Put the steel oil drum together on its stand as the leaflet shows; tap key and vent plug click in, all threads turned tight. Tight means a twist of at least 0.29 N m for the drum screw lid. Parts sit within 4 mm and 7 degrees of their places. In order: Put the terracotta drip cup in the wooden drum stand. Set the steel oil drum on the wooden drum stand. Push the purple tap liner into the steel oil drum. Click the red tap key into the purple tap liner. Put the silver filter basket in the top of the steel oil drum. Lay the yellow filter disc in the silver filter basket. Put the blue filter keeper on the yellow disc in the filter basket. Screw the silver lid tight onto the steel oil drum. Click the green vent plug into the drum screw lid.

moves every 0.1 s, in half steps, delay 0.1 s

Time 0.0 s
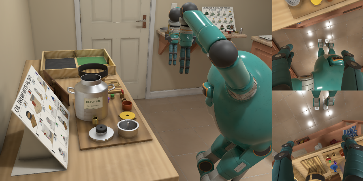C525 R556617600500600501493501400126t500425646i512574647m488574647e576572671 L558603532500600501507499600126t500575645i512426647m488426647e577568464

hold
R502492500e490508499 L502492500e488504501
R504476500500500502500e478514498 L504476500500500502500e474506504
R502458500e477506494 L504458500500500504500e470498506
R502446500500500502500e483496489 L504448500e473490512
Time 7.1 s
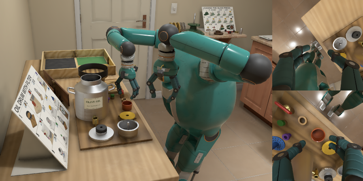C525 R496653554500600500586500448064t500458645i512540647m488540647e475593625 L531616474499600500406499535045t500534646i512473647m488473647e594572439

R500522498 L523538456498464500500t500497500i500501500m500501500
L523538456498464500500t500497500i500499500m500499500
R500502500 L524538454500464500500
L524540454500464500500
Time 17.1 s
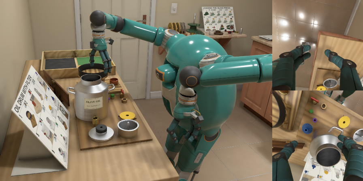C525 R460617553501600501571500429109t500436645i512562647m488562647e478577623 L547641444500600500408499461037t500528646i512473647m488473647e621572446

R465486415498488502500
R475502436498490502500
R485514461498494502500
R491512483
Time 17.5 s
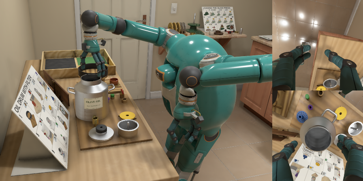C525 R455616539501600501576500435109t500436645i512562647m488562647e480576608 L547641444500600500408499461037t500528646i512473647m488473647e621572446

R496506496
R498502502500500500500
R500502502
hold
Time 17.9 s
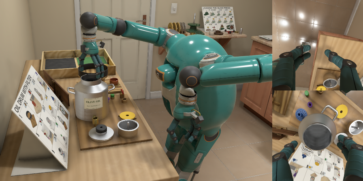C525 R454617538500600500576500435109t500436645i512562647m488562647e481577605 L547641444500600500408499461037t500528646i512473647m488473647e621572446

hold
hold
R500510500
R500522500
R500528502
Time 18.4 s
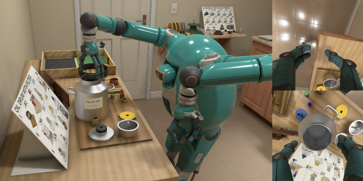C525 R454618538500600500576500435109t500436645i512562647m488562647e481578606 L547641444499600500408499461037t500528646i512473647m488473647e621572446

R500528502t500506500i500497500m500497500e495508508
R500524500i500496500m500496500
R500518500t500505500i500496500m500496500
R500510500i500496500m500496500
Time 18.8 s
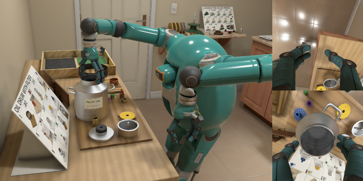C525 R454624538500600500576500435101t500441645i512560647m488559647e479581607 L547641444500600500408499461037t500528646i512473647m488473647e621572446

Ri500496500m500496500
Rt500502500i500496500m500496500
Rt500503500i500496500m500496500
Rt500503500i500496500m500496500
Rt500498500i500496500m500496500
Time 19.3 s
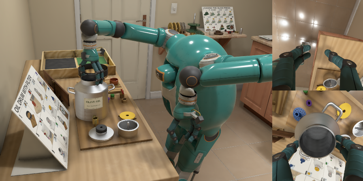C525 R454625538500600500576500435093t500442645i512553647m488553647e479581607 L547641444500600500408499461037t500528646i512473647m488473647e621572446

Ri500501500m500501500
Rt500518500i500487500m500487500
Rt500538496i500472498m500472498
Rt500551489i500461494m500461494
hold
Rt500551487i500459493m500459493
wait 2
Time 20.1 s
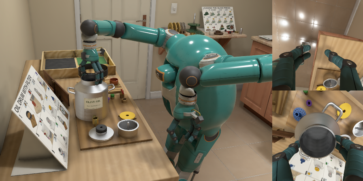C525 R454625539500600500576500435087t500447645i512551647m488551647e479581607 L547641444500600500408499461037t500528646i512473647m488473647e621572446

R502472500
R502442500500498500500
R502418498500486502500
R504414500500472500500
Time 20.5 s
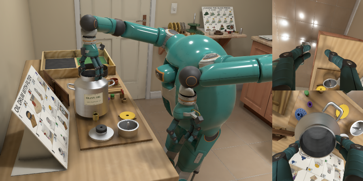C525 R454616539500600500579500438087t500447645i512551647m488551647e481576606 L547641444499600500408499461037t500528646i512473647m488473647e621572446

R506430502500454500500e519458490
R508450503500440500500e516462499
R508462505500434500500e512472503
R510464505500432500500e512472505
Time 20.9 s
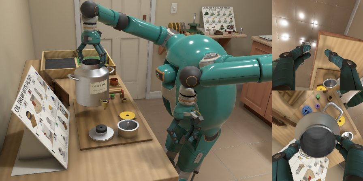C525 R456604539500600500597500475087t500447645i512551647m488551647e484569604 L547641444500600500408499461037t500528646i512473647m488473647e621572446

R514464505500432502500e511472507
R516466505500434500500e511478507
R517468507500434500500e513470509
R519466509500434500500e511474511
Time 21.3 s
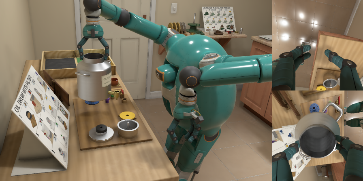C525 R459597540500600500596500526087t500447645i512551647m488551647e486563606 L547641444499600500408499461037t500528646i512473647m488473647e621572446

R521468508500434500500e505486510
R521468508500434500500e502492506
R521470508500440500500e505490510
R519476509500450500500e505488510
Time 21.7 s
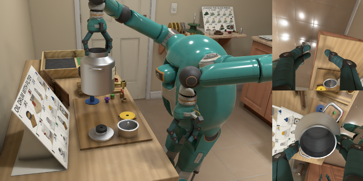C525 R463592542500600500576500565087t500447645i512551647m488551647e487561607 L547641444499600500408499461037t500528646i512473647m488473647e621572446

R512488503500472498500
hold
R500496500500500500500
hold
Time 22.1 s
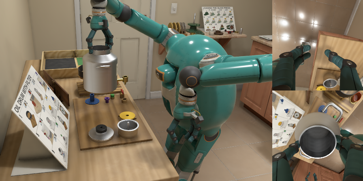C525 R465590543500600500564500577087t500447645i512551647m488551647e487560608 L547641444500600500408500461037t500528646i512473647m488473647e621572446

hold
R502496500500500500500
hold
hold
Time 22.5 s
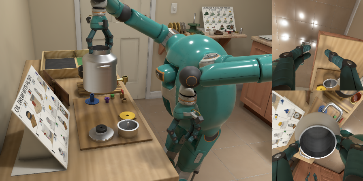C525 R465590543500600500564500577087t500447645i512551647m488551647e487560608 L547641444500600500408499461037t500528646i512473647m488473647e621572446

hold
hold
B500498500
B500495500
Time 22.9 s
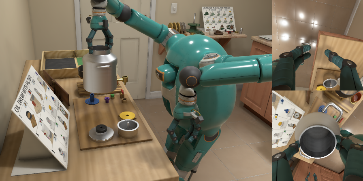C525 R465590543500600500564500577087t500447645i512551647m488551647e487560608 L547641444500600500408499461037t500528646i512473647m488473647e621572446

B500490500
B500486500
B499483500
B499479500
